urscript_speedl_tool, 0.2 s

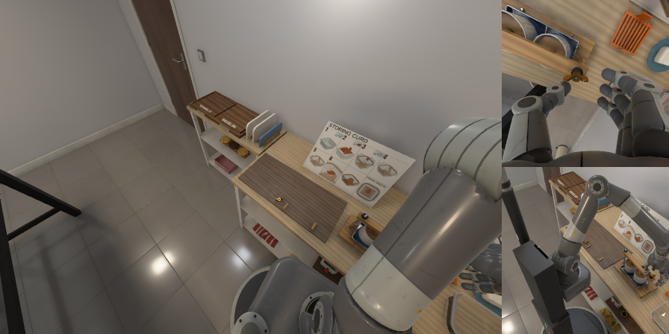R 655 636 69, 0 100 -1, 92 0 -38, 52, tips 0 -39 176, 30 36 178, 0 37 178, -30 36 178. Base. Camera 836, 0 79 61, 100 0 0

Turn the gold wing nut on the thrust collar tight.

speedl(in_tool([0.041, -0.006, 0.000, 0.00, 0.00, 0.00]), a=5)
rq_move(166)
set_thumb([0.000, 0.000, 0.000])
set_index([0.000, 0.000, 0.000])
set_middle([0.000, 0.000, 0.000])
set_ring([0.000, 0.000, 0.000])
set_base([0.000, 0.000, 0.00])
